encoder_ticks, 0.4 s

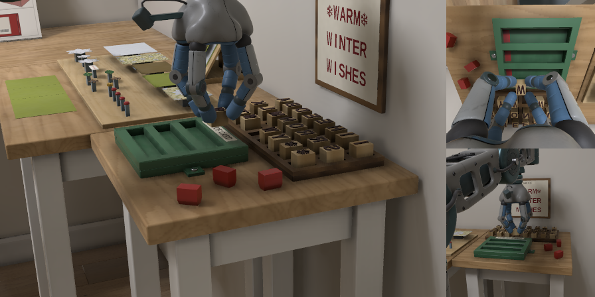R joints 101 -86 67 22 -61 90 6, 534 -232 71, 1 -1 -100, 76 64 0, 30, tips 0 -24 158, 25 0 158, 0 25 158, -25 0 158. Torso joints 512. Base. Camera 155 -1108 337, 38 86 -33, 91 -41 -4
3197,1070,2812,2299,1354,3076,2114,30,0,-24,158,25,0,158,0,25,158,-25,0,158,512,0,0,2048

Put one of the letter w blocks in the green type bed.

3444,887,2814,2305,1231,3073,2172,27,0,-23,157,24,0,157,0,23,157,-24,0,157,513,0,0,2048
